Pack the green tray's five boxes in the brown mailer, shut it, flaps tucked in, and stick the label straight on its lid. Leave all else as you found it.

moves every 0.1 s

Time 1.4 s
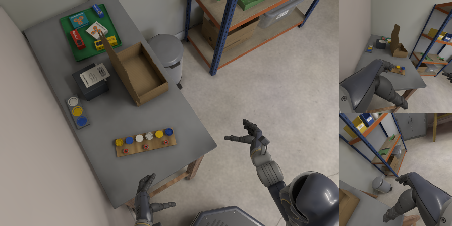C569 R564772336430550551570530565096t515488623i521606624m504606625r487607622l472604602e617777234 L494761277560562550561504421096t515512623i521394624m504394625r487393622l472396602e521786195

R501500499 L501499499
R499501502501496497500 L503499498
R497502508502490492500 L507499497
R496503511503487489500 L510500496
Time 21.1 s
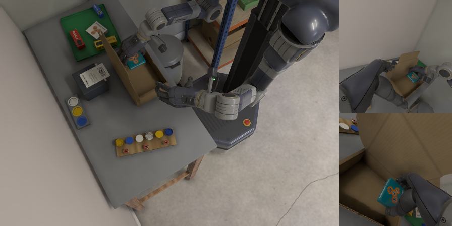C569 R460780420491599515415500447072t515504625i521591625m504591625r487591622l472588609e542761471 L504733367478562575597504525096t515512623i521394624m504394625r487393622l472396602e579760371

hold
hold
hold
R502517501501499501500
R502536501502498502500
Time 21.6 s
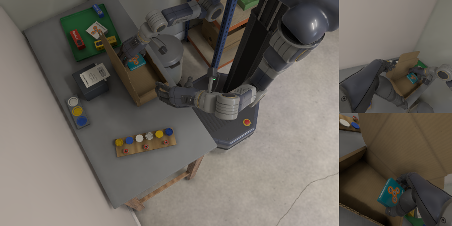C569 R460783420491598515415500447072t515504625i521591625m504591625r487591622l472588609e543760472 L504733367478562575597504525096t515512623i521394624m504394625r487393622l472396602e579760371

R502542500
R502538500
R502528500500500501500
R501517501t499509500i500495501m500498500r501498500
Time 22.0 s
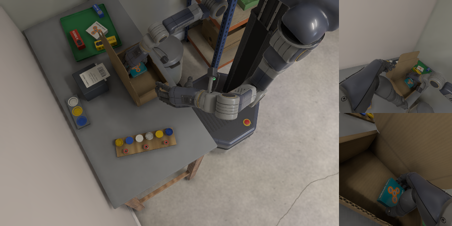C569 R460800420489598516416500446072t515504625i521591625m504591625r487591622l472588609e547759475 L504733367478562575597504525096t515512623i521394624m504394625r487393622l472396602e579760371

R501507501t500503500i500498500m500499500r500499500
Rt500499500i500501500m500501500r500501500l500501500
Rt500498500i500502500m500502500r500502500l500502500
Rt500497500i500504500m500504500r500504500l500503499
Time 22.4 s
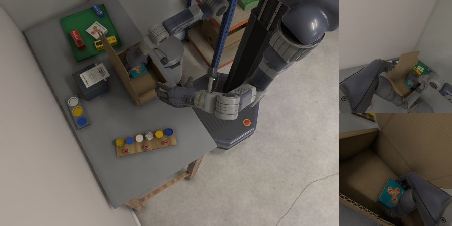C569 R460802420489598516416499446076t515502624i521592625m504592625r488592622l472590609e548759475 L504733367478562575597504525096t515512623i521394624m504394625r487393622l472396602e579760371

Rt500496500i500504500m500505500r500505500l500504499
Rt500494500i500506500m500506500r500506500l500510496
Ri500504500m500504500l500508497
Rl500506497
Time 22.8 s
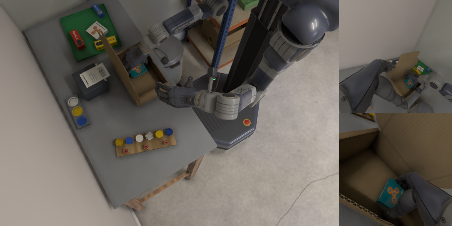C569 R460801420489598516416499446088t515496624i521599625m504598625r488598622l472597606e548759475 L504733367478562575597504525096t515512623i521394624m504394625r487393622l472396602e579760371

Rr500501500l500502499
hold
hold
R500476500
R500453502499500500500t500504500i500496500m500495500r500496500l500499501
